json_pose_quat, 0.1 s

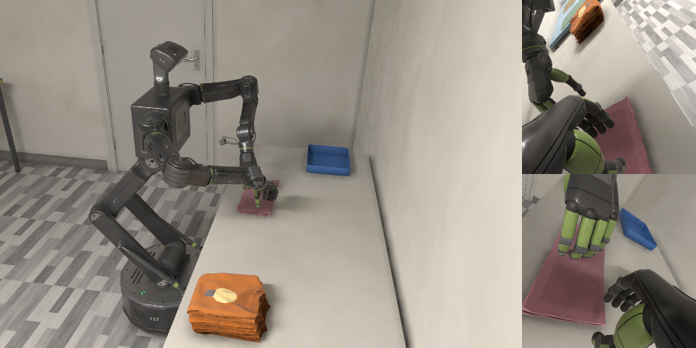R 494 -191 857, 0 11 -99, 34 94 10, 44, tips 15 17 124, 21 76 125, 4 77 125, -13 77 122, -28 79 109. L 404 -71 867, 8 5 -100, -21 98 3, 44, tips 15 -17 124, 21 -77 125, 4 -77 125, -13 -77 121, -28 -79 109. Base. Camera 671 -1756 1827, -10 88 -47, 99 14 4
{"right": {"position": [0.494, -0.191, 0.857], "rotation": [0.007, -0.171, -0.984, -0.054], "gripper": 0.044, "thumb": [0.015, 0.017, 0.124], "index": [0.021, 0.076, 0.125], "middle": [0.004, 0.077, 0.125], "ring": [-0.013, 0.077, 0.122], "little": [-0.028, 0.079, 0.109]}, "left": {"position": [0.404, -0.071, 0.867], "rotation": [0.045, -0.107, 0.993, 0.021], "gripper": 0.044, "thumb": [0.015, -0.017, 0.124], "index": [0.021, -0.077, 0.125], "middle": [0.004, -0.077, 0.125], "ring": [-0.013, -0.077, 0.121], "little": [-0.028, -0.079, 0.109]}, "base": [0.000, 0.000, 0.000]}

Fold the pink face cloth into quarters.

{"right": {"position": [0.496, -0.192, 0.853], "rotation": [0.014, -0.096, -0.993, -0.065], "gripper": 0.045, "thumb": [0.015, 0.018, 0.124], "little": [-0.027, 0.078, 0.109]}, "left": {"position": [0.406, -0.100, 0.862], "rotation": [0.064, -0.040, 0.997, 0.025], "gripper": 0.045}}
